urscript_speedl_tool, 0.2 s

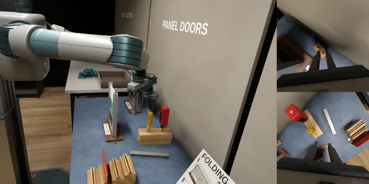R 26 458 925, 2 100 1, -55 2 -84, 44. L 143 618 1310, 21 91 36, 87 0 -50, 22. Base. Camera 676, 3 35 93, 100 -8 0

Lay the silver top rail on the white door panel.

speedl(in_tool([0.101, 0.081, 0.185, -0.05, -0.02, -0.67]), a=5) # right
rq_move(168) # right
speedl(in_tool([0.000, 0.000, 0.000, 0.00, 0.00, 0.00]), a=5) # left
rq_move(210) # left
set_base([0.000, 0.000, 0.00])
